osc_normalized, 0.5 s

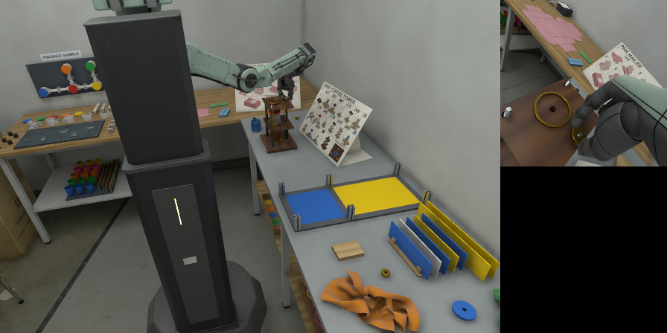R 485 -561 260, 0 0 -100, 94 34 0, 3, tips 7 40 149, 34 69 150, 8 54 85, -13 50 74. Base. Camera -1051 -116 885, 83 -13 -54, -19 -98 -7

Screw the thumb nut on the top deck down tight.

[0.000, 0.000, 0.000, 0.000, 0.000, 0.000, 0.82, -0.042, -0.077, 0.004, 0.020, 0.073, 0.016, 0.000, 0.000, 0.000, 0.000, 0.000, 0.000, 0.000, 0.000, 0.000]
